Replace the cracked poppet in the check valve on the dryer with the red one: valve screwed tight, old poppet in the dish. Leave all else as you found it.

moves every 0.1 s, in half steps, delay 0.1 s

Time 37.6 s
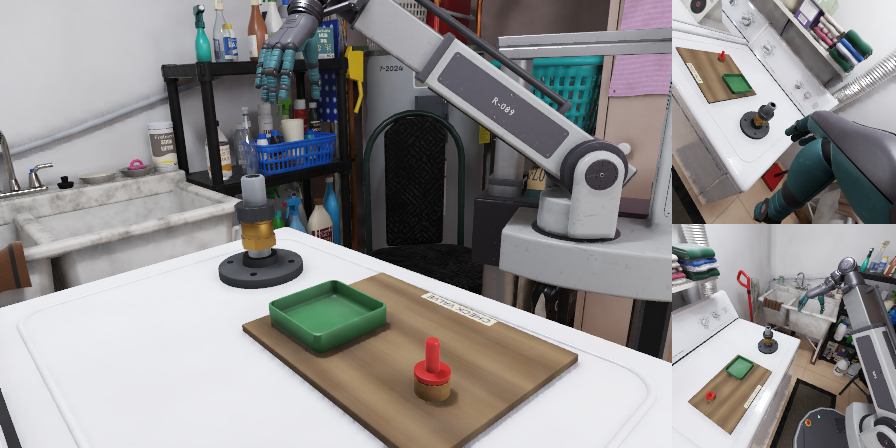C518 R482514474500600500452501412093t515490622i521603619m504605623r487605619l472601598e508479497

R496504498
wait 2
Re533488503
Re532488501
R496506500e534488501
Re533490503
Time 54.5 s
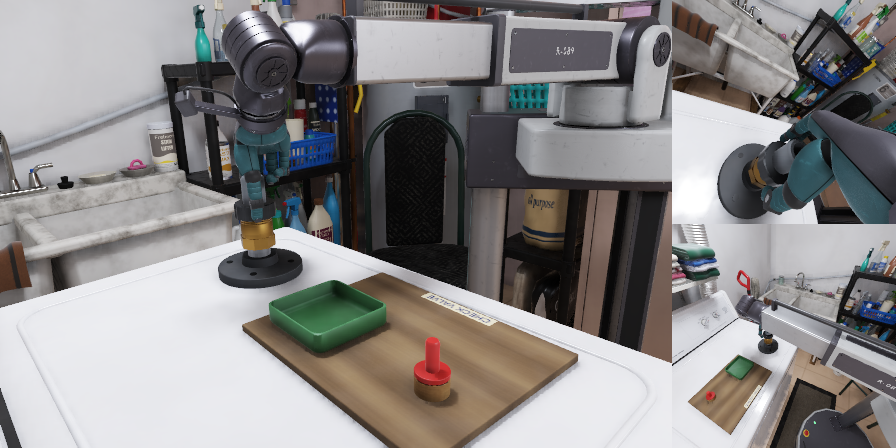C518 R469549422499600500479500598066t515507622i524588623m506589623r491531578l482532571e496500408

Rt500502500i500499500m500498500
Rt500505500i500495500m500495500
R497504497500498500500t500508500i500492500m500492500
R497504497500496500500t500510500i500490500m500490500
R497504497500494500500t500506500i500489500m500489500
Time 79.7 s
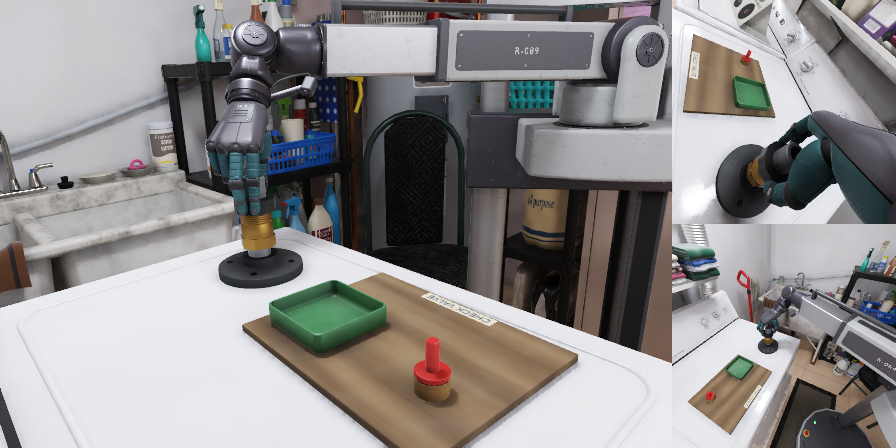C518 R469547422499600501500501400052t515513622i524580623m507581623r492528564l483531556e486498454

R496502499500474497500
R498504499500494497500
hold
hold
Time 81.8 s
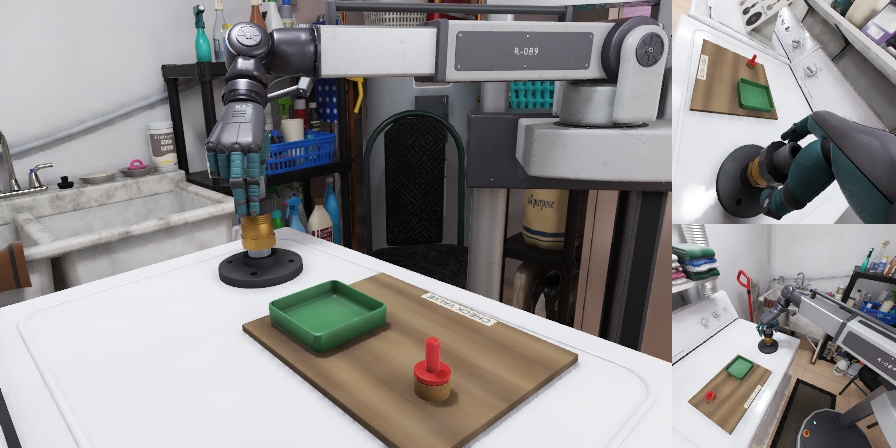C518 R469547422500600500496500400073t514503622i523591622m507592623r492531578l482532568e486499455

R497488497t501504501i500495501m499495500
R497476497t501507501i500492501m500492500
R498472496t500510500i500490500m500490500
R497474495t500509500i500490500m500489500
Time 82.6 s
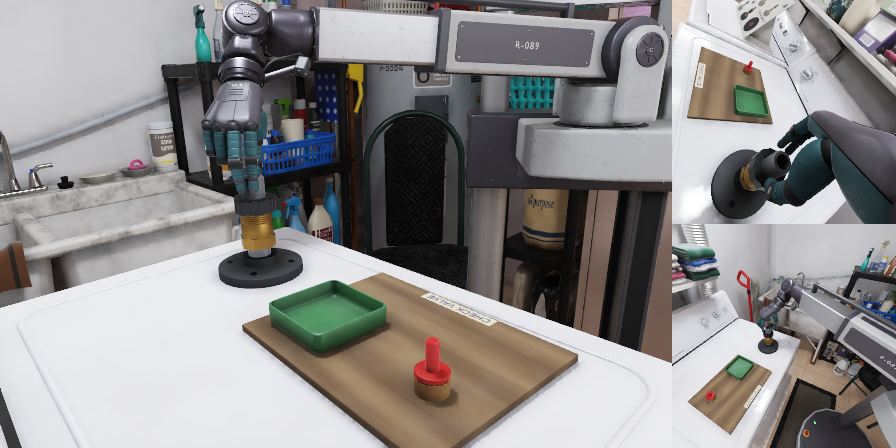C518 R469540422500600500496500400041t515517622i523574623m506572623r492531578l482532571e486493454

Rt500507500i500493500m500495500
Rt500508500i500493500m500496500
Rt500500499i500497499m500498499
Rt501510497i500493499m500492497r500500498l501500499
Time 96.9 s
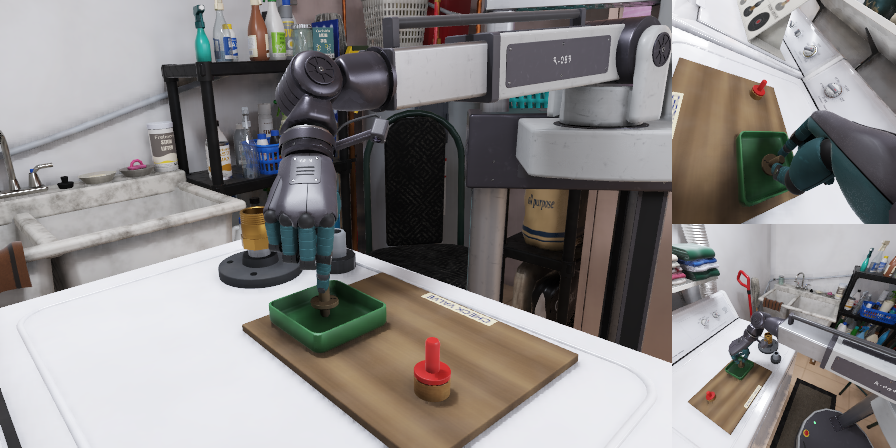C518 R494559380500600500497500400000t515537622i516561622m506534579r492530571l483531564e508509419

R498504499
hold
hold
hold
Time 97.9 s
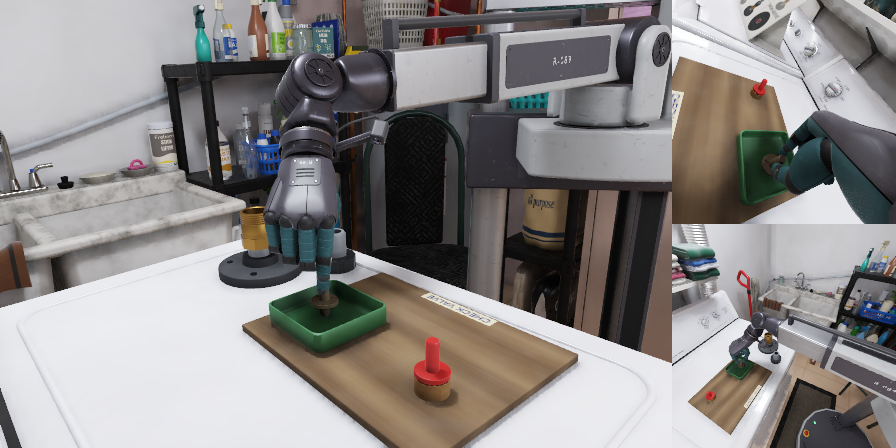C518 R494560380500600500497500400000t516537622i516561622m506534578r492530571l483531564e508510419

Rr500499500
R498496499t500499500i500501500r500500499
R498486499t500498500i500502500r500500499
R501474493t500493500i500507501m500500501r500500501l500500501
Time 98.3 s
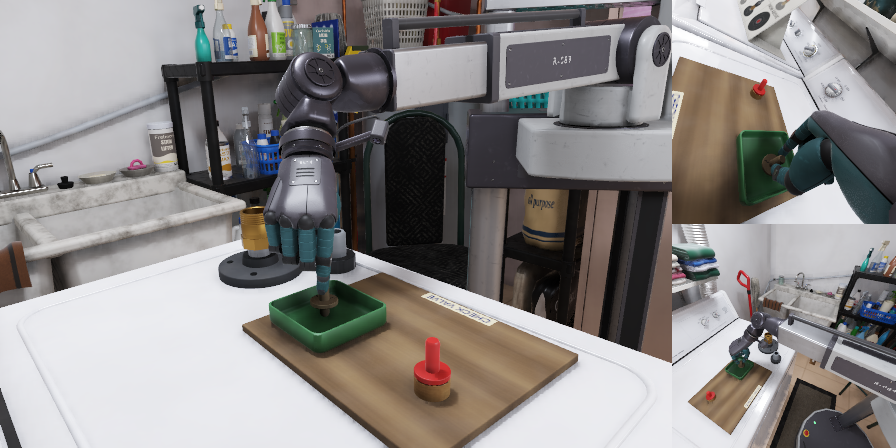C518 R494559380500600500497500400000t515535622i516562622m506534579r492530572l483531564e508509419

R506464487t500487500i499513501m500501503r499501503l500500504
R519468469t500487500i499513501m500501505
R532482449m500501505r500501503l500500504
R544496432m500501503r500500502l500501502
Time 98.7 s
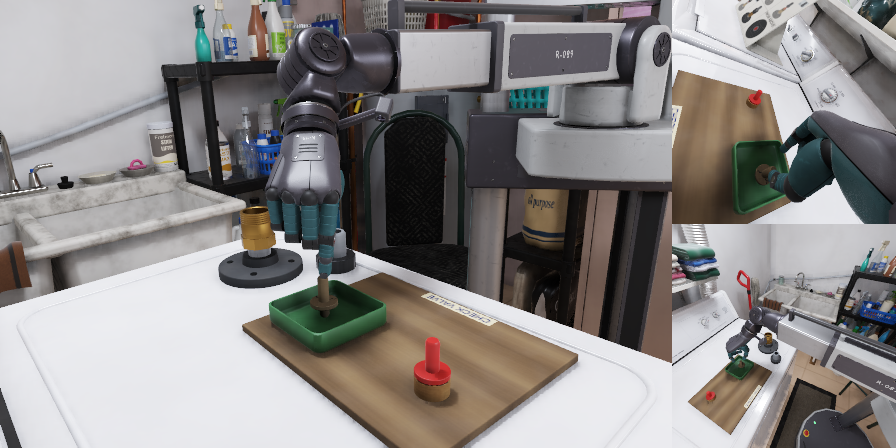C518 R496552377500600500497500400014t515525622i516574623m506535582r491531575l482531566e510503417

R549504426i499500500m500501503r500500502l500501502
R550508425l500501502
R550508425498500499500i500498500r500500501l500501502
R548508431
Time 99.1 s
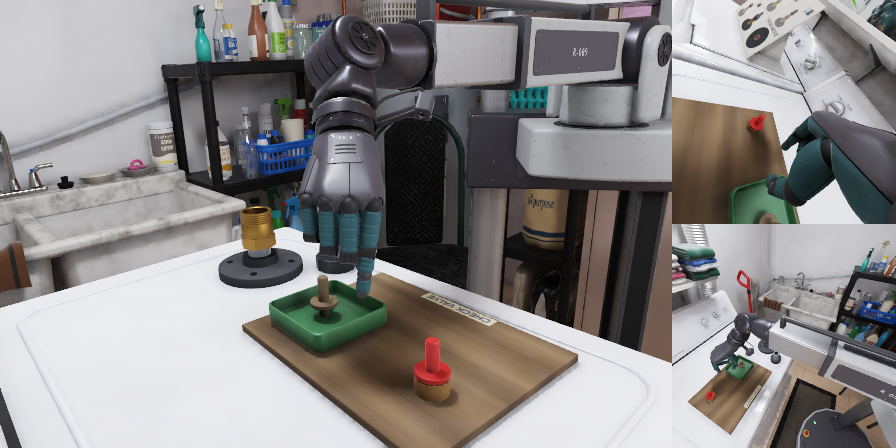C518 R506551362500600501496501400021t515520622i515577623m506536586r491531577l482532569e518502405

R541508438
R532508449l500500501
R525506461
R515504476
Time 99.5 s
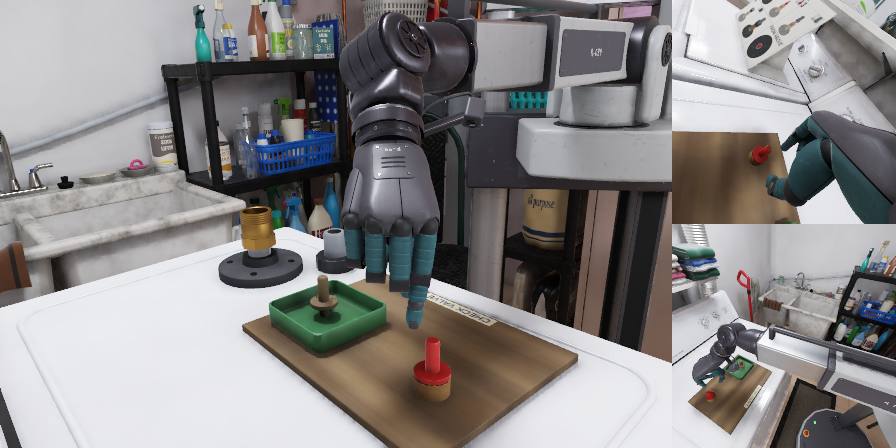C518 R515552349500600500496500400020t515520622i515575623m506536587r492531578l482533570e526503394

R505504488
hold
hold
hold
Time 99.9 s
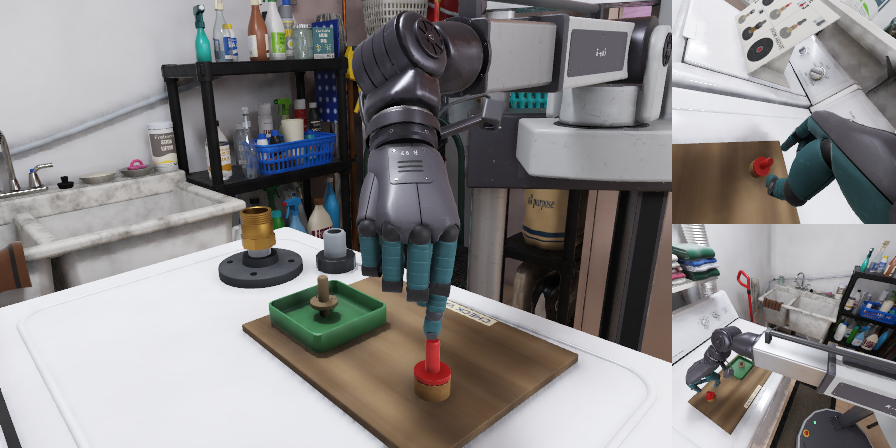C518 R518552346500600500496500400020t515520622i515575623m506536587r492531578l482532570e528503391

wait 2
R500512497t500503500i500494500
R501524496t500505500i500492500
R501534493t500505500i500492500
R501538493t500505500
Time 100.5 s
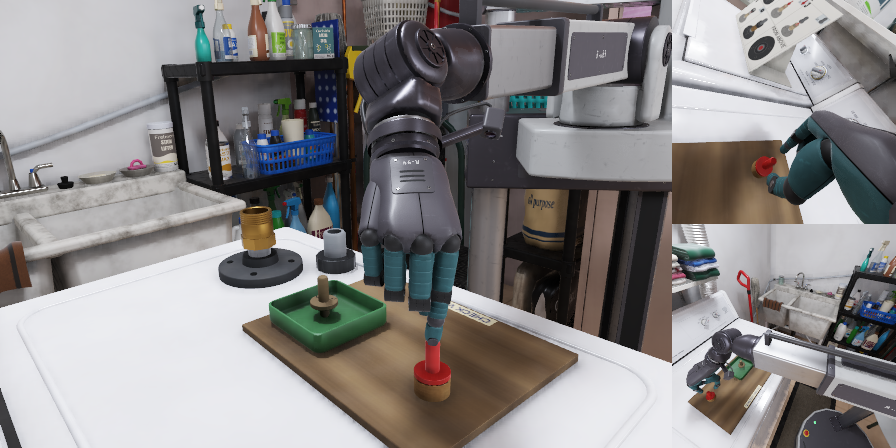C518 R518555346500600500496500400014t515523622i515569623m506536587r492531578l482532570e528505391

R500532494t500500499
R498520499t500506498i500493499m500500499r500500499l501500500
Rt500501500i499500500m500501500r499500500
R498506499t500501500i500499500r500500499
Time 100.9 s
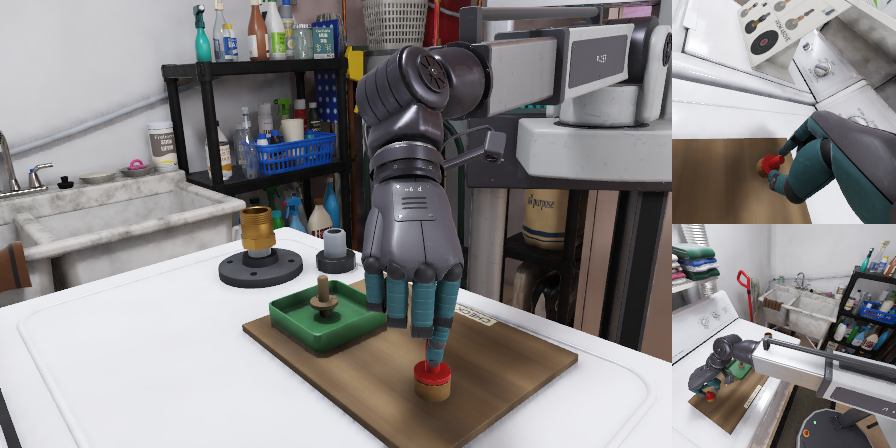C518 R518560345500600500496500400007t515528621i516563622m506536586r492531578l482532570e528510390

Rt500500501i500504500m500500501r500501500l500500501
Rr500500499
Ri500498500r500500499
Rt500504500i501495499r500499500
Rt500505500
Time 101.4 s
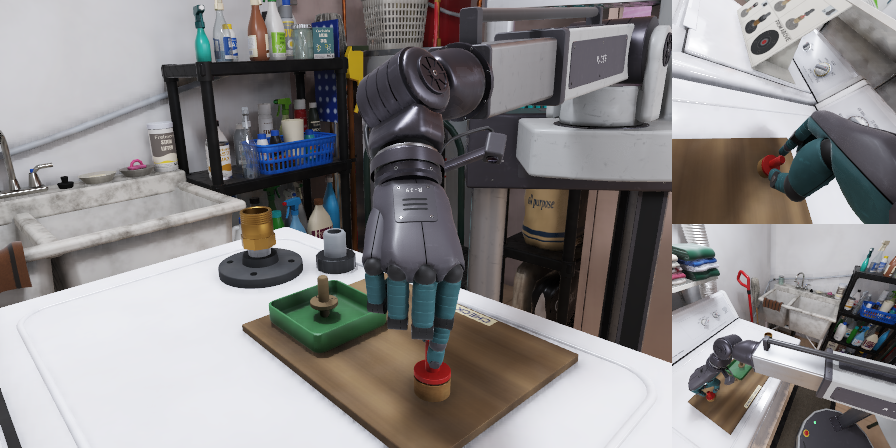C518 R518560345500600500496500400007t515528622i516565623m506536587r491532578l482532570e529510390

hold
Rt499504500i499502500r500500499
Rt500504500i499504501
Rt500504500
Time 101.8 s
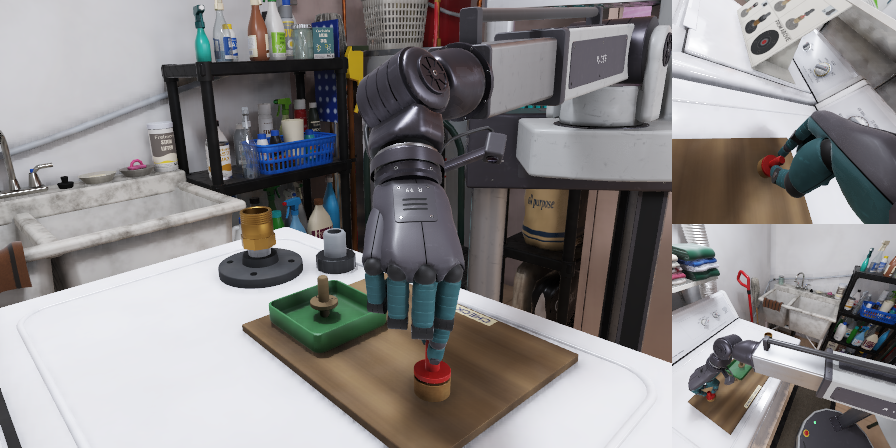C518 R518560345500600500496500400000t515534622i516562622m506536587r491531578l482532571e529510390

Rt500504500
Rt500504500i500498500
Rt500504500i501496499
Rt500504500i501495499
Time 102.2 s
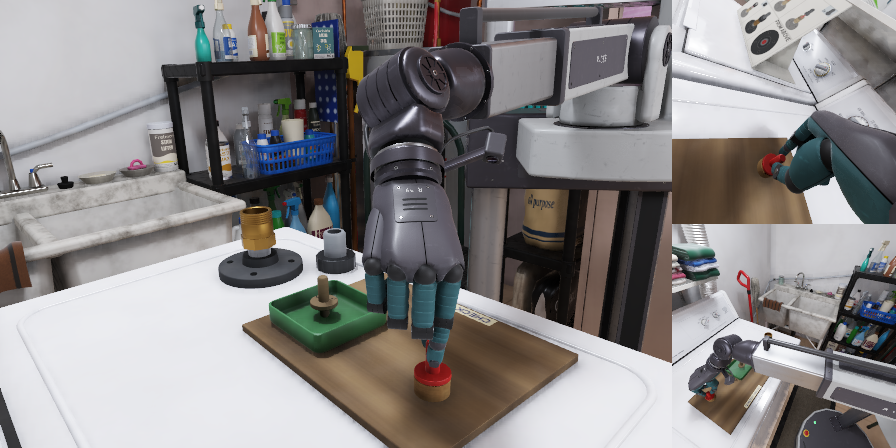C518 R518560345500600500496500400000t515538622i515564623m506536587r491531578l482532571e529510390

Rt500501499i500499500
Rt500505498i500497500m500499497r500500497l501500498
Rm500498496r500499496l501499497
Rm500498496r500499496l502499496
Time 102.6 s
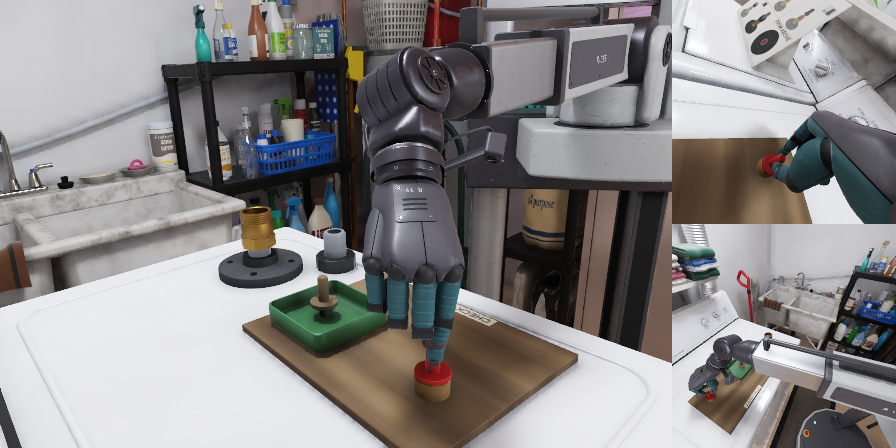C518 R518560345500600500496500400000t515539622i516563622m506536586r491531577l482532569e529510390

Ri500496499m500498496r500499496l501499497
Rt500505498m500498496r500499496l501500497
Rm500498496r500499496
Rm500499496
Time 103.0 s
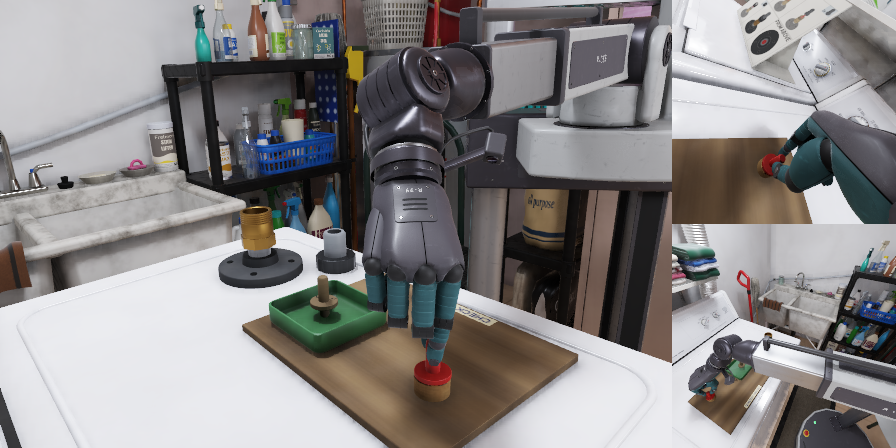C518 R518560345500600500496500400000t515539622i516563622m506534583r492530573l482531565e529510390

R496502499
R496492499
R498480499
R497462500
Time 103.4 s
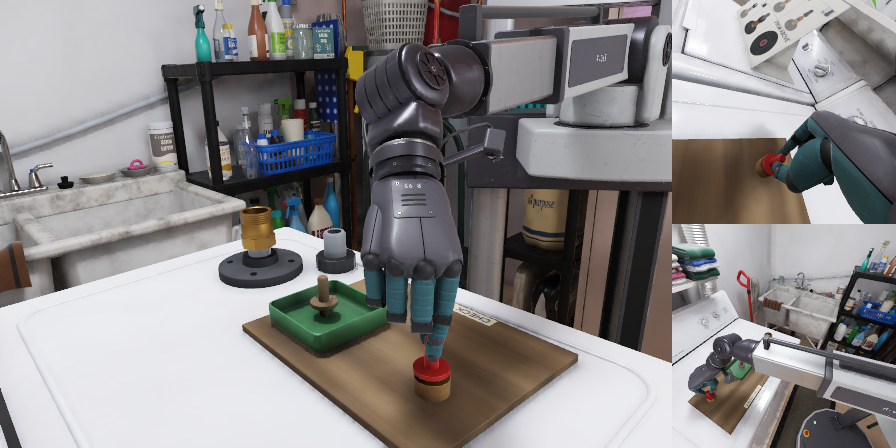C518 R518558345500600500496500400000t515539622i516563622m506534580r492529572l482531564e528509390

R494448508
R477448530
R460454557
R444470579
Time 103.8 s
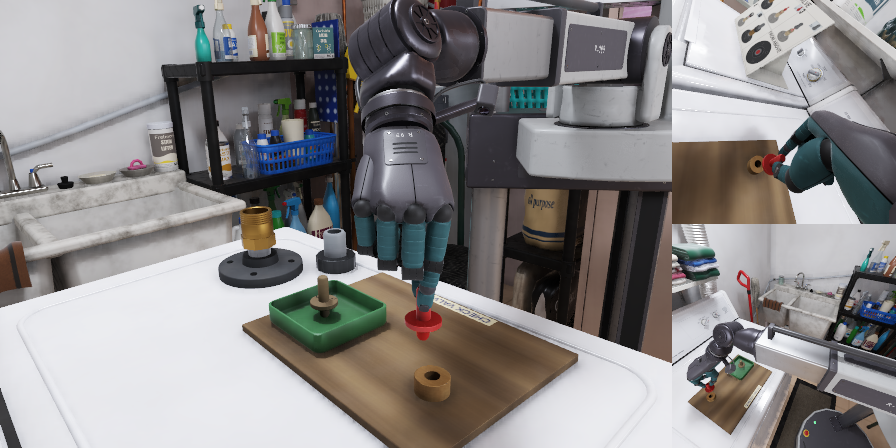C518 R515548350500600500496500400000t515539622i516563622m506534580r492529572l482531564e527501393

R439482588
R438490592
R437490593
R436488592
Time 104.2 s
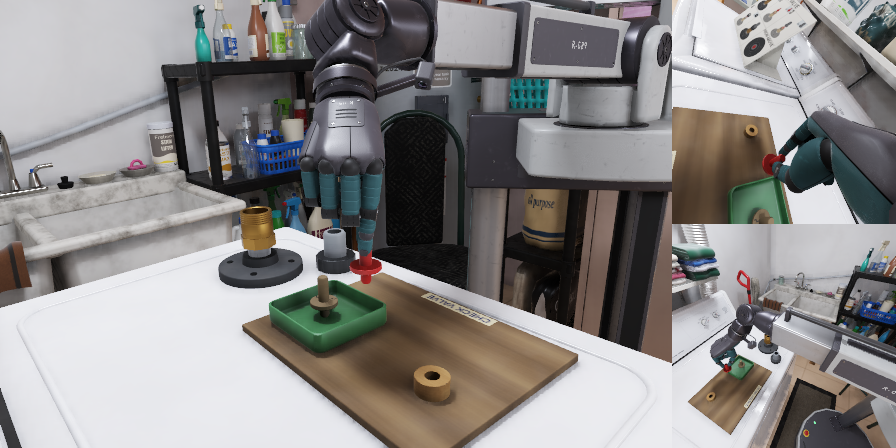C518 R504543369500600499496499400000t515539622i516563622m506534580r492529572l482531564e518496409

R436488592
R437490593
R437490593
R437490591
